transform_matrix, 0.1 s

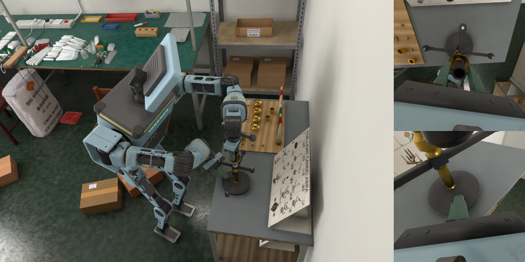R 461 48 32, 81 -24 -54, -29 -96 -1, 0. L 519 50 250, 0 0 -100, 2 -100 0, 40. Base. Camera 950 -772 1445, -41 54 -73, 86 49 -12
right matrix: 0.513 -0.286 0.809 0.461 -0.160 -0.958 -0.238 0.048 0.844 -0.008 -0.537 0.032; gripper: 0.000
left matrix: 1.000 0.023 0.001 0.519 0.023 -1.000 -0.001 0.050 0.001 0.002 -1.000 0.250; gripper: 0.040
base: 0.000 0.000 0.000

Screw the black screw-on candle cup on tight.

right matrix: 0.547 -0.286 0.787 0.464 -0.160 -0.958 -0.236 0.045 0.822 0.003 -0.570 0.016
left matrix: 0.884 0.467 0.002 0.522 0.467 -0.884 -0.001 0.049 0.001 0.002 -1.000 0.248
